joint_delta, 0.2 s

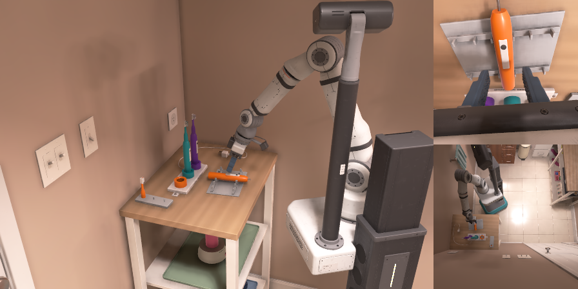R joints -47 17 126 20 19 144, 372 368 82, 15 32 -94, -91 41 0, 46. Torso joints 479. Base. Camera -1044 670 884, 89 -15 -44, -18 -98 -2

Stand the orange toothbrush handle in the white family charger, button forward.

R502544512580449411500
